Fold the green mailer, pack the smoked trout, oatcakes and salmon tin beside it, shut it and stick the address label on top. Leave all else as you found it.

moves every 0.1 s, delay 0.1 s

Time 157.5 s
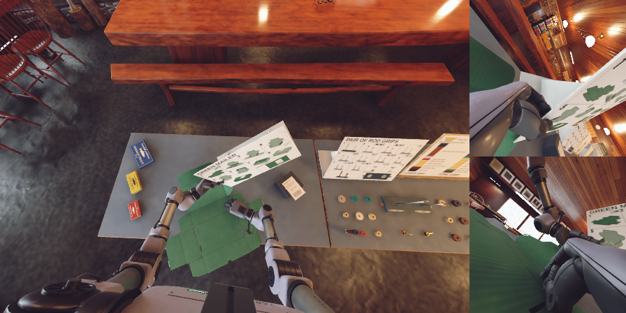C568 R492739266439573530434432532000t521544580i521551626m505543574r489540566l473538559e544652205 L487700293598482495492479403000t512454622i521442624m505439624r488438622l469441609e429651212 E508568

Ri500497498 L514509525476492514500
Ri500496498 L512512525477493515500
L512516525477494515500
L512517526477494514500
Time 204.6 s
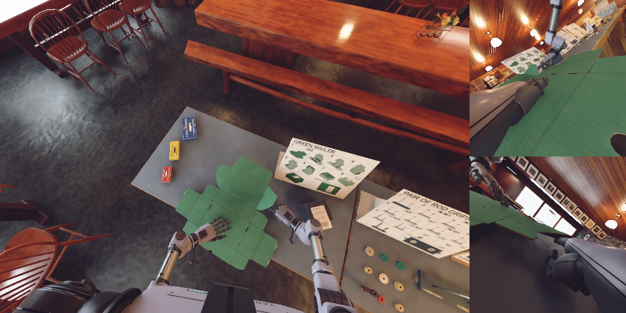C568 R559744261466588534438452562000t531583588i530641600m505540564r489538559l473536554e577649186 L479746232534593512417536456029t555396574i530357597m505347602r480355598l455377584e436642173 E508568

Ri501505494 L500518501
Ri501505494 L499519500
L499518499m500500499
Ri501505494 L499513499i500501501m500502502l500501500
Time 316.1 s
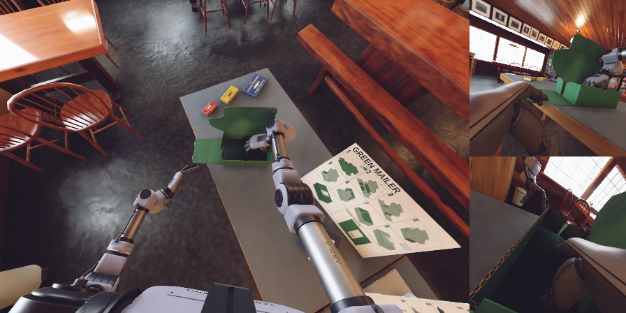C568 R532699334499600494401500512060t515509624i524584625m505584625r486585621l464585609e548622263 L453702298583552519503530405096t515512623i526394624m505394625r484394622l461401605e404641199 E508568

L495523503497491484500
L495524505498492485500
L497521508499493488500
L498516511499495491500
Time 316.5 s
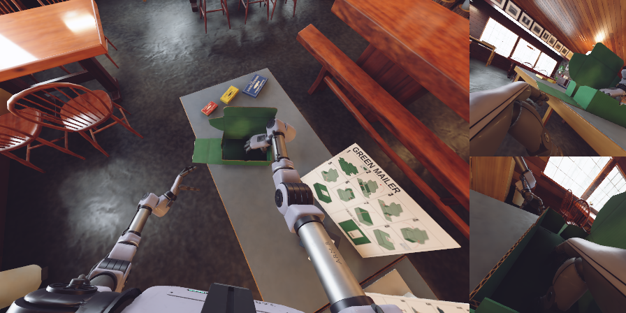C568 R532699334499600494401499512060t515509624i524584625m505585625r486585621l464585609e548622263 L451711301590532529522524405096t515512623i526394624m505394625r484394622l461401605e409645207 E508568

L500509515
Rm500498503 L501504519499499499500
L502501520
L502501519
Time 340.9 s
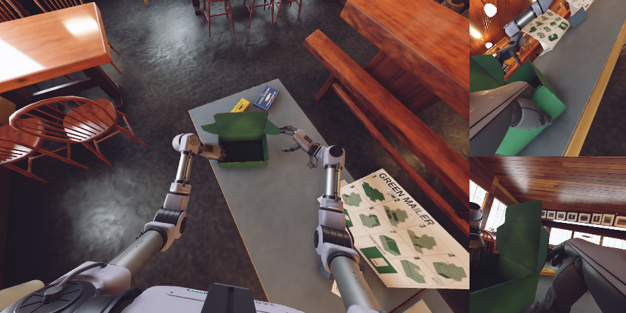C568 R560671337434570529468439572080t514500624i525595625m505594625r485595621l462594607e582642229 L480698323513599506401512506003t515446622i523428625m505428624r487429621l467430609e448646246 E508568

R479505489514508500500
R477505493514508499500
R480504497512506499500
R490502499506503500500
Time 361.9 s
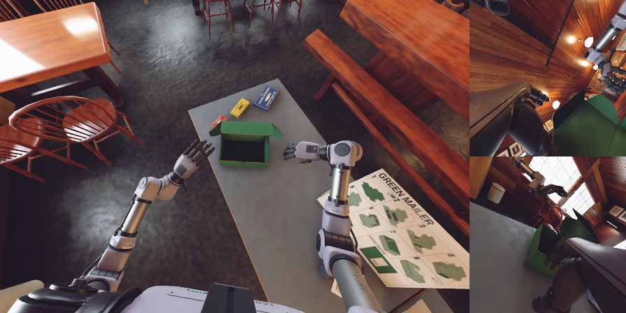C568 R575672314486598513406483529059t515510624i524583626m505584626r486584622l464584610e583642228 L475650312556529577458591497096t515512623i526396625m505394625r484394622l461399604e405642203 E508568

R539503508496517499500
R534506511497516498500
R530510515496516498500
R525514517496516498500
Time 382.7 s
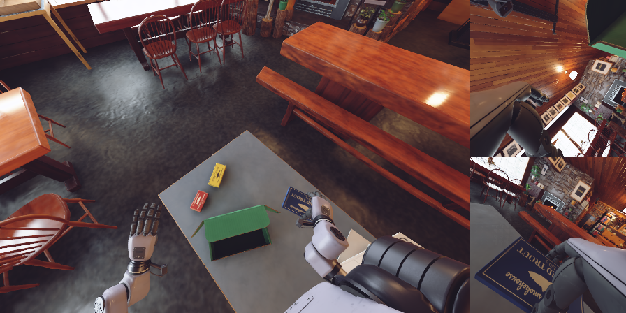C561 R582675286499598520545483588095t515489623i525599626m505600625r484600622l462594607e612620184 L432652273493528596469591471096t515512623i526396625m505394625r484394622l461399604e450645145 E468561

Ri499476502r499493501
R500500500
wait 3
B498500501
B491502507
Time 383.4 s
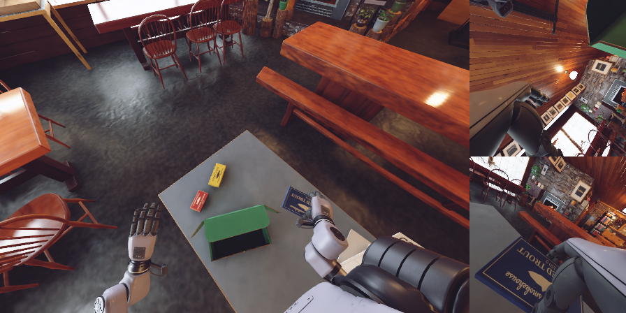C561 R582676286498598520545483588095t515489623i525599626m505600625r484600622l462594607e612620184 L432652273493528596469591471096t515512623i526396625m505394625r484394622l461399604e450645145 E468561

Ri499476502r499493501 B478504518
Ri499476502r499493501 B464505529
Ri499476502r499493501 B452507538
Rt503543503i499476503r499493501 B445508544
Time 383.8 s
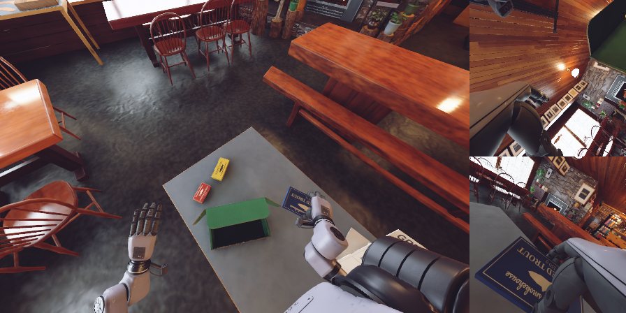C561 R582676287498598520545483588095t515489623i525599626m505600625r484600622l462594607e612620184 L432652273493528596469591471096t515512623i526396625m505394625r484394622l461399604e450645145 E468561

Ri499476503r499493501 B443508546
Ri499476502r499493501 B445507545
Rt502543503i499476502r499493501 B450507541
Ri499476502r499493501 B460506533
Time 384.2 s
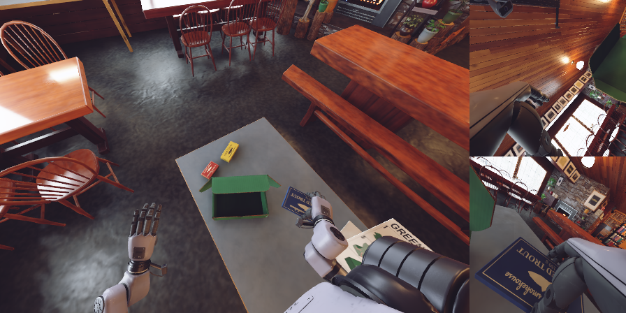C561 R582676286499598520545483588095t515489623i525599626m505599625r485599622l462594607e610620186 L432652273493528596469591471096t515512623i526396625m505394625r484394622l461399604e447645149 E468561

Ri499477502r499493501 B472504522
Ri499477502r499493501 B486502511
Ri499477502r499493501 B496506508
Ri499477502r499493501 B497518519
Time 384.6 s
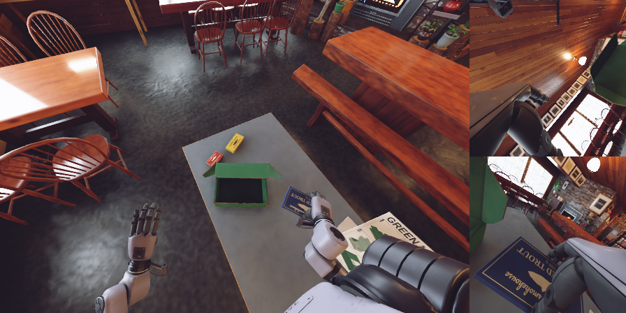C561 R583675286499598520545483588095t515489623i525599626m505599625r485599622l462594607e612620185 L432652273493528596469591471096t515512623i526396625m505394625r484394622l461399604e449645145 E468561

Ri499477502r499493501 B493533536
Rt502543503i499477502r499493501 B487545550
Ri499477502r499493501 B484551557
Ri499477502r499493501 B484551556
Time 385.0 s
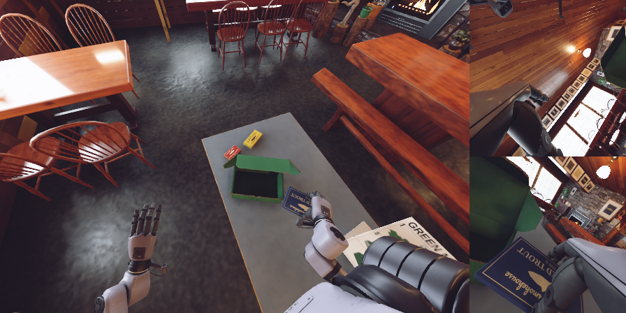C561 R582676286498598520545483588095t515489623i525599626m505599625r485599622l462594607e614620185 L432652273493528596469591471096t515512623i526396625m505394625r484394622l461399604e451645149 E468561

Ri499477502r499493501 B486545551
Ri499477502r499493501 B490534538
Ri499477502r499493501 B495518520
Ri499477502r499493501
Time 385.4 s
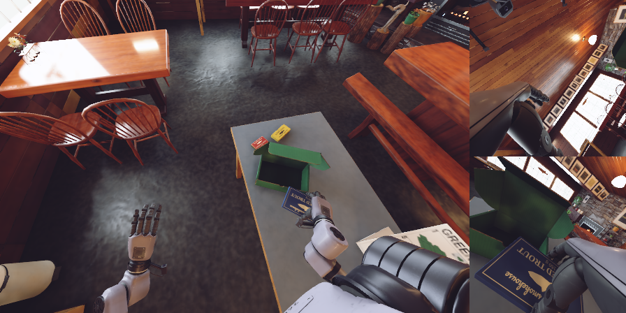C561 R582676286499598520545483588095t515489623i525599626m505599625r485599622l462594607e613620185 L431652273493529596469590471096t515512623i526396625m505394625r484394622l461399604e450645147 E468561

Ri499477502r499493501
Ri499477502r499493501
Ri499477502r499493501
Ri499477502r499493501
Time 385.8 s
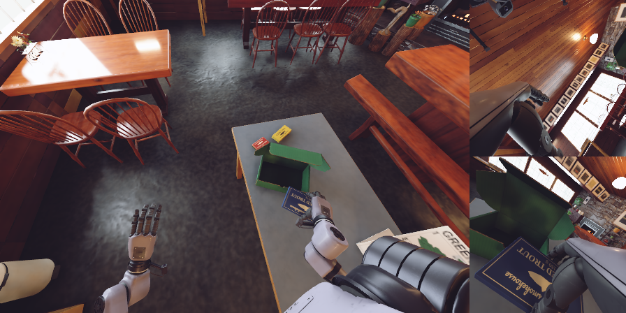C561 R583676286499598520545483588095t515489623i525599626m505599625r485599622l462594607e612620184 L432652273493528596469591471096t515512623i526396625m505394625r484394622l461399604e450645145 E468561

Ri499477502r499493501
Ri499477502r499493501
Ri499477502r499493501
Rt501542503i499477502r499493501
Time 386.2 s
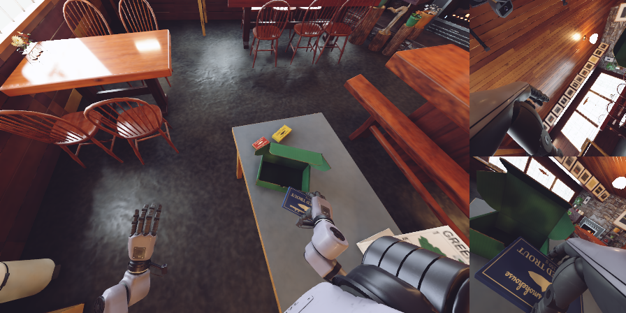C561 R582676286498598520545483588095t515489623i525599626m505599625r485599622l462594607e612620184 L432652273493528596469591471096t515512623i526396625m505394625r484394622l461399604e450645145 E468561

Ri499477502r499493501
Ri499477502r499493501
Rt502542503i499477502r499493501
Ri499477502r499493501
Ri499477502r499493501
Ri499477502r499493501
Ri499477502r499493501
Ri499477502r499493501
Ri499477502r499493501
Ri499477502r499493501
Ri499477502r499493501
Ri499477502r499493501
Ri499477502r499493501
Ri499477502r499493501
Ri500477502r499493501
Ri500477502r498493501
Ri500477502r498493501
Ri500477502r498493501
Ri500477502r498493501
Rt503541503i500477502r498493501
Ri500477502r498493501
Ri500477502r498493501
Ri500477502r498493501
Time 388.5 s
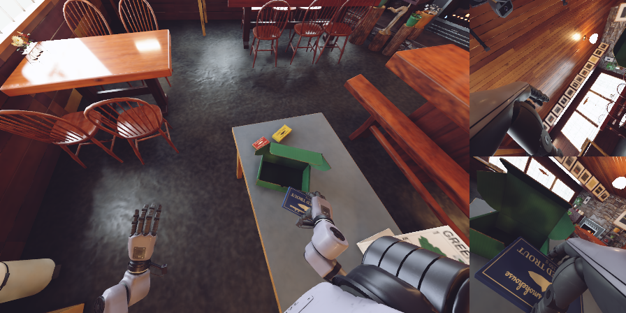C561 R582676286498598520545483588095t516489623i525599626m505599625r485599622l462594607e612620184 L432652273493528596469591471096t515512623i526396625m505394625r484394622l461399604e450645145 E468561

R499500502i500477502r498493501
R490502516501501496500t502541503i500476502r498493501
R480504532503501493500i500477502r498493501
R476501543503500492500i500477502r498493501
R481495546503499493500i500477502r498493501
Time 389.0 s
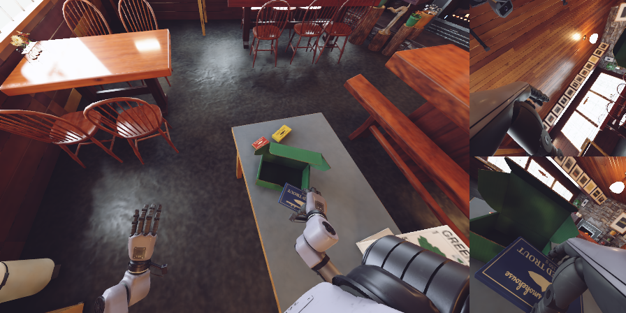C561 R578677293504597522544479587095t516489623i525599626m505599625r485599622l462594607e602630188 L432652273493528596469591471096t515512623i526396625m505394625r484394622l461399604e450645145 E468561

R488490546503497495500i500477502r498493501
R489489547502495496500t501541503i500477502r498493501
R489493547502493497500i500477502r498493501
R488499546502491498500i500477502r498493501
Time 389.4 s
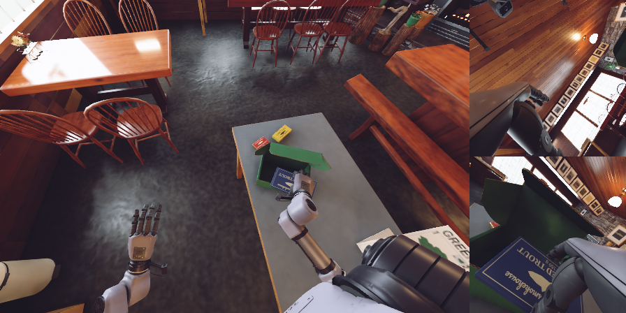C561 R572674314511596526538472588095t516489623i525599626m505599625r485599622l462594607e595645208 L432652273493528596469591471096t515512623i526396625m505394625r484394622l461399604e450645145 E468561

R490511533500492500500i500477502r498493501
R492522519497493502500i500477502r498493501
R495530509492495503500i500477502r498493501
R500531504489498504500i500477502m499486500r498493501
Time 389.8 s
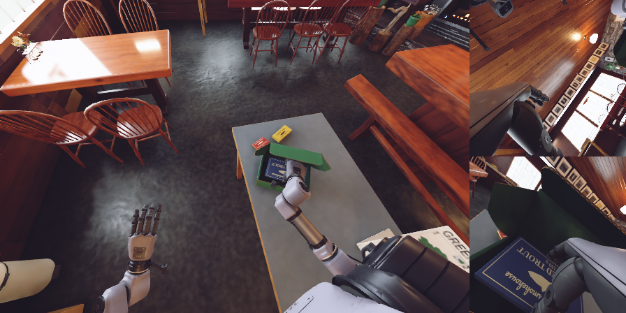C561 R567678329508596526527473592095t515489623i525599626m505599625r485599622l462594607e597648223 L432652273493528596469591471096t515512623i526396625m505394625r484394622l461399604e450645145 E468561

R501529503489500504500i500477502r498493501
R501527503490501503500i500477502r498493501
R501521502492500502500i500477502r498493501
R501514501495500501500i500477502r498493501
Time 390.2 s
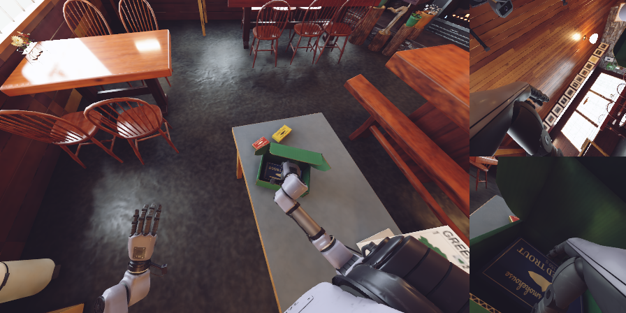C561 R567692330503599510527489596095t515489623i525599626m505599625r485599622l462594607e598649229 L432652273493528596469591471096t515512623i526396625m505394625r484394622l461399604e450645145 E468561

R501509501496500501500t501540503i500477502r498493501
R500508501497500501500i500477502r498493501
R500507501498500501500i500477502r498493501
R500507500i500477502r498493501
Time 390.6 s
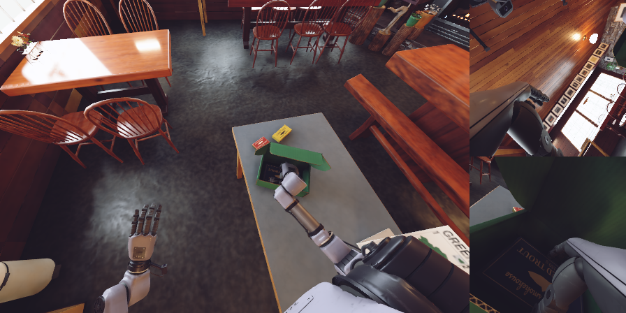C561 R567697331501600504527496596095t515489623i525599626m505599625r485599622l462594607e598649232 L432652273493528596469591471096t515512623i526396625m505394625r484394622l461399604e450645145 E468561

R500507500i500477502r498493501
R500507500i500477502r498493501
R500504500i500477502r498493501
R500501500i500477502r498493501
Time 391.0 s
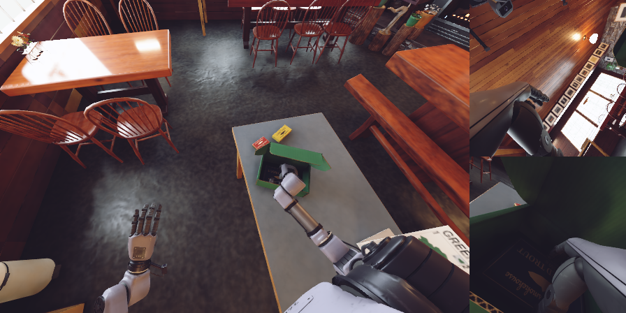C561 R567700330501600502527497596095t515488623i525599626m505599625r485599622l462594607e597649232 L432652273493528596469591471096t515512623i526396625m505394625r484394622l461399604e450645145 E468561

Ri500477502r498493501
Ri500477502r498493501
Ri500477502r498493501
Ri500477502r498493501
R500499501t502540503i500477502r498493501
Ri500477502r498493501
Ri500477502r498493501
Ri500477502r498493501
Ri500477502r498493501
Ri500477502r498493501
Ri500477502r498493501
Ri500477502r498493501
Ri500477502r498493501
Ri500477502r498493501
Ri500477502r498493501
Rt503540504i500477503m499486501r497493501
Ri500477503m499486501r497493501
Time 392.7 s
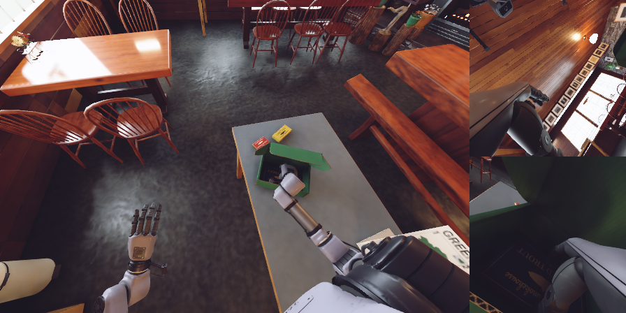C561 R567701331501600503527497596095t515488623i525599626m505599625r485599622l462594607e597649232 L432652273493528596469591471096t515512623i526396625m505394625r484394622l461399604e450645145 E468561

Ri500477502m499486500r497493501
Ri500477502m499486500r497494501
Rt502540504i500477502m499487500r497494501
Ri500478502m499487500r497494501
Ri501478502m499487500r497495501
Ri501478502m499487500r497495501
Rt501541504i501478502m499487500r497495501
Ri501478502m499487500r497495501
Ri501478502m499487500r497495501
Ri501478502m499487500r497495501
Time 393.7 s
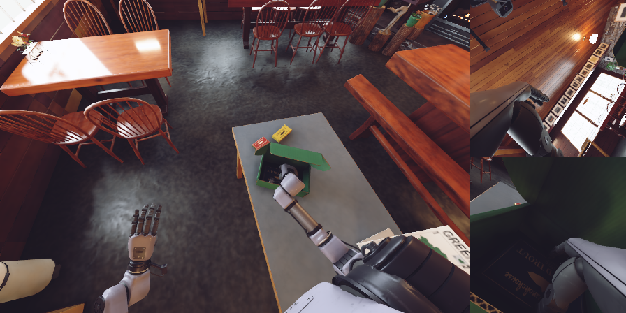C561 R567701331501600503527497596096t515488623i525598626m505598626r485599622l462594607e597649232 L432652273493528596469591471096t515512623i526396625m505394625r484394622l461399604e450645145 E468561

Ri501478502m499487500r497495501
Ri501478502m499487500r497495501
Ri501478502m499487500r497495501
Ri501478502m499487500r497495501
Ri501478502m499487500r497495501
Ri501478502m499487500r497495501
Ri501478502m499487500r497495500
Ri501478502m499487500r497496500
Ri501478502m499487500r497495500
Ri501478502m499487500r497494501
Rt502540504i501478502m499487500r497494501
Ri501478502m499487500r497494501
Ri501478502m499487500r497494501
Ri501478502m499487500r497494501
Ri501478502m499487500r497494501
Ri501478502m499487500r497494501
Ri501478502m499487500r497495501
Rt503541504i501478502m499487500r497495501
Ri501478502m499487500r497495501
Ri501478502m499487500r497495501
Ri501478502m499487500r497495501
Ri501478502m499487500r496495501
Ri501478502m499487500r496495501
Ri501478502m499487500r496495501
Ri501478502m499487500r496495501
Ri501478502m499487500r496495501
Ri501478502m499487500r496495500
Ri501478502m499487500r496495500
Ri501478502m499487500r496495500
Ri501478502m499487500r496494501
Ri501478502m499487500r496494501
Ri501478502m499487500r496494501
Ri501478502m499487500r496494501
Ri501478502m499487500r496494501
Rt502540504i501478502m499487500r496494501
Ri501478502m499487500r496494501
Ri501478502m499487500r496495501
Ri501478502m499487500r496495501
Ri501478502m499487500r496495501
Ri501478502m499487500r496495501
Ri502478502m499487500r496495501
Rt501540504i502478502m499487500r496495501
Ri502478502m499487500r496495501
Ri502478502m499487500r496495501
Ri502478502m499487500r496495501
Ri502478502m499487500r496495501
Ri502478502m499487500r496495501
Ri502478502m499487500r496495500
Ri502478502m499487500r496495500
Ri502478502m499487500r496495500
Ri502478502m499487500r496494501
Ri502478502m499487500r496494501
Ri502478502m499487500r496494501
Rt502540504i502478502m499487500r496494501
Ri502478502m499487500r496494501
Ri502478502m499487500r496494501
Ri502478502m499487500r496494501
Ri502478502m499487500r496494501
Ri502478502m499487500r496494501
Ri502478502m499487500r496494501
Ri502478502m499487500r496494501
Ri502478502m499487500r496495501
Rt503541504i502478502m499487500r496495501
Ri502478502m499487500r496495501
Ri502478502m499487500r495495501
Ri502478502m499487500r495495501
Ri502478502m499487500r495495501
Ri502478502m499487500r495495501
Ri502478502m499487500r495495501
Ri502478502m499487500r495495501
Ri502478502m499487500r495495501
Ri502478502m499487500r495495500
Ri502478502m499487500r495495500
Ri502478502m499487500r495495500
Ri502478502m499487500r495494501
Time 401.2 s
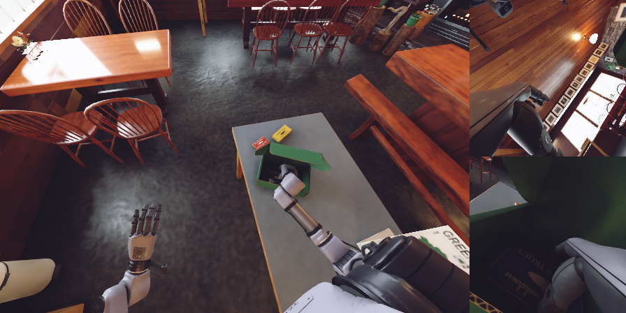C561 R567701331501600503527497596096t516488623i525599626m505599626r485599622l462594607e597649232 L432652273493528596469591471096t515512623i526396625m505394625r484394622l461399604e450645145 E468561

Ri502478502m499487500r495494501
Ri502478502m499487500r495494501
Ri502478502m499487500r495494501
Rt502540504i502478502m499487500r495494501
Ri502478502m499487500r495494501
Rt501532504i501482502m499490500r498496501
Rt500512503i501493501m500496500r498498500
Rt500499500i500501500m500501500r500501500
Rl500501500
Rt500500499i500501500m500501500r500501500
Rt500500499m500501500r500501500l500502499
Rt500498498i500502500m500503500r500503500l499503498
